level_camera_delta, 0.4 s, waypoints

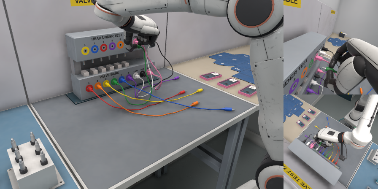R -11 251 923, -4 88 47, 77 -28 58, 0, tips 25 51 155, 27 78 157, 9 64 88, -14 61 80, -31 60 72. Base. Camera 1312, 1 45 89, 100 -1 0

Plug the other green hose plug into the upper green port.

R488502517502495501500t501508496i501492496m500499500r500500500l501499500 B500500500
